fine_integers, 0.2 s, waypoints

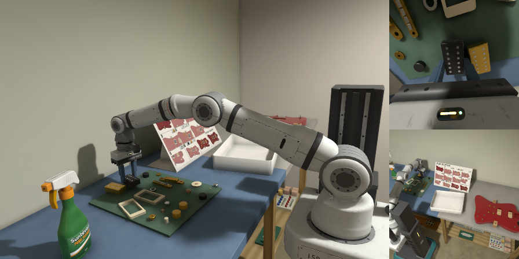R 142 -742 49, -1 -4 -100, 99 -17 0, 42. Base. Camera 797 40 501, -80 -55 -26, -55 83 -5
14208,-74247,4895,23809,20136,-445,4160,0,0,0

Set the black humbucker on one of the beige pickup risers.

12130,-73018,8872,23450,20546,-438,3374,23,0,1
